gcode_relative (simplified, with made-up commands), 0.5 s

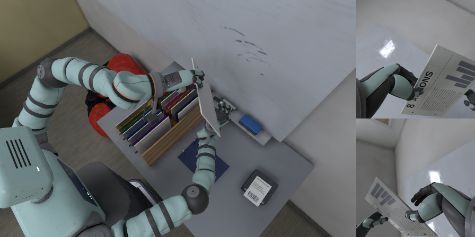R 603 -182 1236, -25 32 91, 75 -53 39, 22, tips 13 22 105, 18 56 105, 4 57 105. L 564 -135 1373, 60 -10 -79, -70 41 -58, 0, tips 12 -33 104, 18 -43 105, 3 -46 104. Base. Camera 308 -381 1872, 26 37 -89, 73 -68 -8

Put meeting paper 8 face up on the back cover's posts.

T1 G91 G1 X-3.8 Y5.8 Z15.9 A0.0 B0.0 C0.0 S4.6
T1 M100 (thumb) 0.1 9.3 0.6
T1 M100 (index) 0.0 -9.0 -0.4
T1 M100 (middle) 0.0 -9.3 0.0
